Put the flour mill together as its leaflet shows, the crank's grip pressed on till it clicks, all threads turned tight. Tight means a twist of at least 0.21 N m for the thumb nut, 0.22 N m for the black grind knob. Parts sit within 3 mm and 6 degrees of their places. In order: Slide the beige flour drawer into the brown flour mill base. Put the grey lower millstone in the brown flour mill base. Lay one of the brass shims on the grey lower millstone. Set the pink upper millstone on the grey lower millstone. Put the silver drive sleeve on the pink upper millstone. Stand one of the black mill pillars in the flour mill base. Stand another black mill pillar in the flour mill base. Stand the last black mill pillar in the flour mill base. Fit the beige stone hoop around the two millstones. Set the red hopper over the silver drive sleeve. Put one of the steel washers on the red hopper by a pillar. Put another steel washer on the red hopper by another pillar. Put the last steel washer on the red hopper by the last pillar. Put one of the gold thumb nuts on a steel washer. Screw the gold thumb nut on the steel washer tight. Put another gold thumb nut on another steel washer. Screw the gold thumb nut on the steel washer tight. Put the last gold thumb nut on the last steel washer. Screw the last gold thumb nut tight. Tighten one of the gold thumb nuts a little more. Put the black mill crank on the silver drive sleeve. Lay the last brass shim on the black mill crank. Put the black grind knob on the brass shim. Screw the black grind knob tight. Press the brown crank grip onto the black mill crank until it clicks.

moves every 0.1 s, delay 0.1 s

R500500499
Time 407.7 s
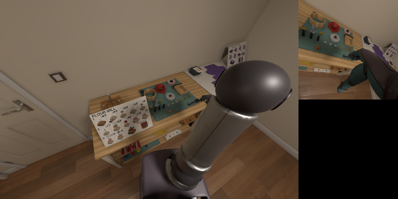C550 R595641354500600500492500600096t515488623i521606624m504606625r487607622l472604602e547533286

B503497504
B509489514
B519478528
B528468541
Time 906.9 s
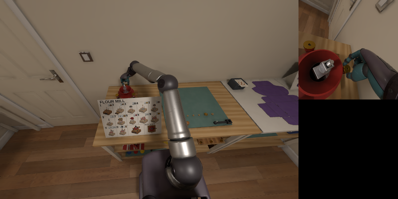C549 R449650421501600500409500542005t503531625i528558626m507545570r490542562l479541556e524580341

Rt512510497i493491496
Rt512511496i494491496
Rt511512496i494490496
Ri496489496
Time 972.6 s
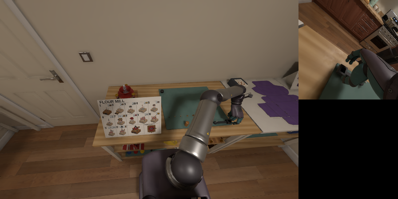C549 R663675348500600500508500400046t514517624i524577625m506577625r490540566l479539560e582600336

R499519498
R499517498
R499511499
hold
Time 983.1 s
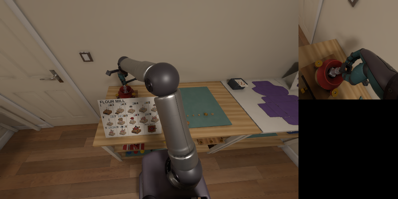C550 R445625402505600503446501584028t515524624i523568625m506568625r490543556l478541551e506546308

R502501500499499500500
R501503500497499500500
R501505501496499501500
R501506501495499501500
R501506501495499501500
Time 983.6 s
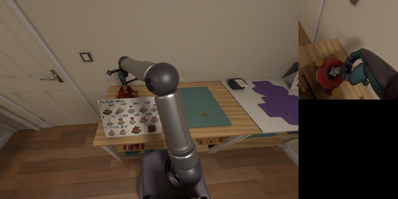C550 R445626403505600499445503584028t515524624i523568625m506568625r490543556l478541551e506547310

R501506502494498501500
R501506501494498501500
R500506501494498502500
R501506501495499502500
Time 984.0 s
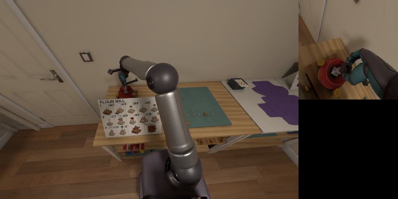C550 R445629403504600493444508582028t515524624i523568625m506568625r490543556l478541551e507549314

R501506501
R501504500
hold
R502501498
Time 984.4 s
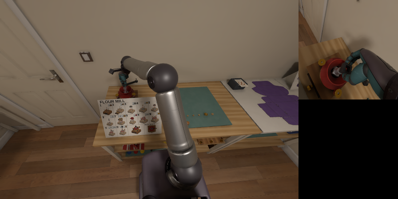C550 R445631404502599489443510582028t515524624i523568625m506568625r490543556l478541551e508551316

R501500496
R501499494
R500499494
hold
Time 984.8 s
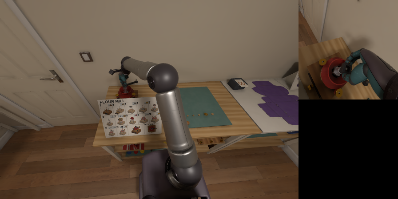C550 R445631403502599489443510582028t515524624i523568625m506568625r490543556l478541551e508551316

R501500497501500500500
R501502497503500499500
R501503497506500499500
R501504497509500498500
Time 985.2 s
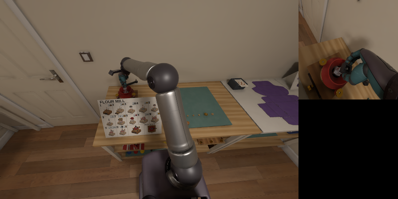C550 R445632402503600491443509582028t515525624i523568625m506568625r490543556l478541551e508550315

R501504497510500498500
R501505497510500498500
R501505498
R501506498504500499500
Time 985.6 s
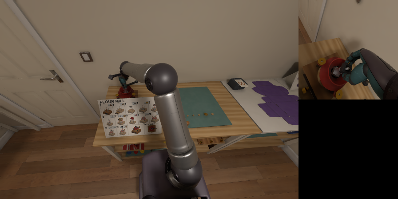C550 R445634402505600502443501582028t515524624i523568625m506568625r490543556l478541551e506548311

R502506499
R501507499
R501505499
hold
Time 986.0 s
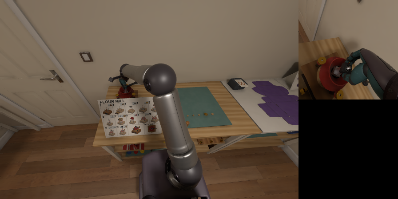C550 R445636402505600504443500582028t515524624i523568625m506568625r490543556l478541551e505548311

hold
R502499499500501500500
R501499499500506500500
R501499499500511500500
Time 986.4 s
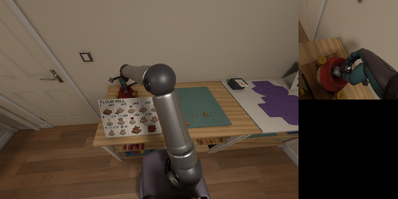C550 R445637402505600504444500583028t515524624i523568625m506568625r490543556l478541551e505548311

R501499499500516500500
R501499499500518500500
R502499499500519500500
R502499499501519500500
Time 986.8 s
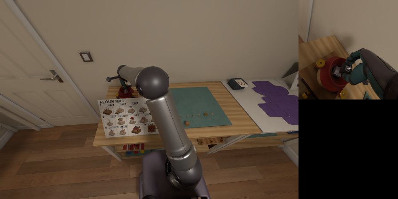C550 R445637402505600502458500591028t514524624i523567625m506568625r490543556l478541551e499548308

R502499499501519500500
R502499499500519499500
R501499499500519499500t504526492i499488497m499484493
R502499499500519500500
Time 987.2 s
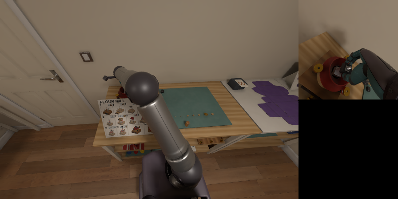C550 R445637402506600502478500598028t514524624i524567625m506568625r490543556l478541551e491550304

hold
R501499499500508500500
R501499499
hold
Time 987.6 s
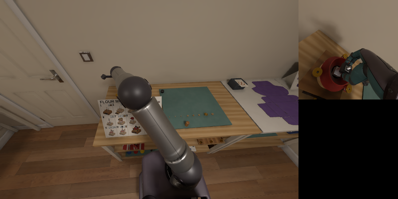C550 R445637402506600501493500600028t515524624i524567625m506568625r490543556l478541551e486552301

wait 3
Rt502520494i499491497m500488495
Rt500507499i500497500m500496499
Rt500499500i500501500m500501500
Rt500497500i500503500m499503500
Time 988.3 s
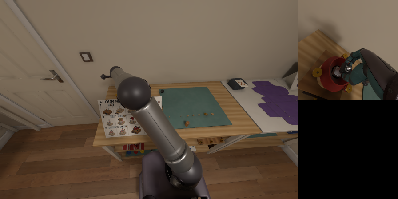C550 R445637402506600501493500600029t515524624i524568625m506568625r490543556l478541551e486553301

Rt500495500i500505500m500505500
Rt500494500i500507500m500507500r500498504l500499502
Rt500496500m500505500r500499503l500498505
Rt500499500i499503500r500498507l500499504
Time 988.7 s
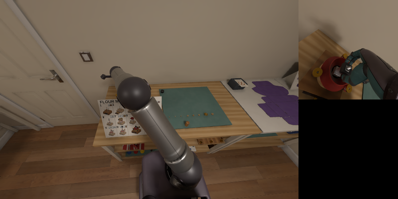C550 R445637402506600501493500600039t515519624i524573625m506573625r490543556l478541552e486553301

R501497499r500500504
R502487499r500500504l501500502
R506475498t500502500i500499500r500499504l501499504
R518467495t501509499i500496499m500496499r500499503l501499503
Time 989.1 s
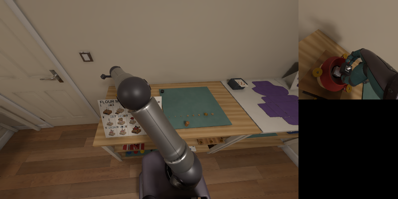C550 R445636402506600501493500600043t515518624i523576625m506576625r490541563l478540556e486552301

R534465492500502501500t500501500i500499500m500499500r500499502l500500502
R551471488500503501500t501511498i500494499m500494499r500500499l500500499
R562477487500504501500t500498500i500500501m501500500r500500501l500500501
R568482485500504500500
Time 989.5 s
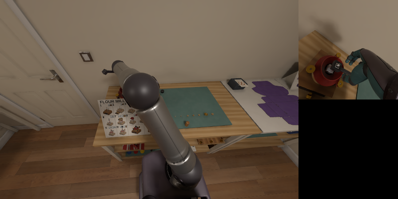C550 R453626401505600501495500600036t515523624i523573625m506573625r490540565l479539559e493546297

R570485484500504500500r500500501
R571488484500504500500i500501500
R572492484500504501500
R572497484500504501500
